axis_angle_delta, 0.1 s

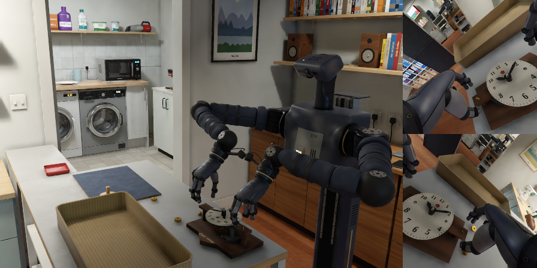R 520 -106 112, 2 0 -100, 100 5 2, 52, tips 15 13 124, 24 80 125, 6 80 126, -10 40 66, -21 39 60. L 511 100 112, 3 0 -100, -100 -5 -3, 53, tips 15 -13 125, 24 -80 126, 6 -80 126, -10 -40 66, -21 -39 60. Base. Camera 1219 915 666, -54 -81 -25, -83 55 1

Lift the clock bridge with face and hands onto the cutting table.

right position: 0.0 0.0 -0.2; gripper: 5.0; thumb: 0.0 0.3 0.0; index: 0.0 -0.2 0.0; middle: 0.0 -0.2 0.0; ring: 0.0 0.0 -0.1; little: 0.0 0.0 0.0
left position: 0.0 0.0 -0.1; gripper: 5.0; thumb: 0.0 -0.3 0.0; index: 0.0 0.2 0.0; middle: 0.0 0.2 0.0; ring: 0.0 0.0 0.0; little: 0.0 0.0 -0.1
base: 0.0 0.0 0.0
